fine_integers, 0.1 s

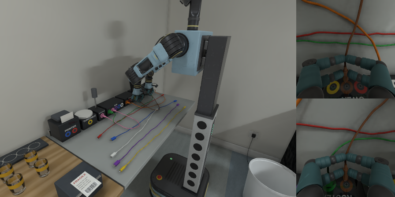R 440 -182 21, -2 1 -100, -3 100 1, 0, tips 19 -6 109, 19 7 109, -19 11 107, -19 -11 107. L 441 -7 20, -2 0 -100, 5 100 0, 0, tips 19 5 108, 19 -7 109, -19 -11 108, -19 11 108. Base. Camera -230 947 566, 47 -79 -40, -85 -52 2
44007,-18195,2113,407,-31231,-99,0,1857,-577,10894,1857,687,10891,-1857,1078,10717,-1857,-1111,10727,44079,-748,2043,-738,-31221,43,0,1858,532,10846,1857,-734,10906,-1857,-1107,10761,-1857,1078,10758,0,0,0

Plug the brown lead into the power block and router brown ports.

44011,-18155,2119,406,-31229,-106,0,1857,23,10411,1857,-301,10203,-1857,385,10336,-1857,-398,10338,44078,-701,2019,-734,-31217,36,0,1858,-43,10442,1857,195,10237,-1857,-382,10308,-1857,373,10302,20,6,0
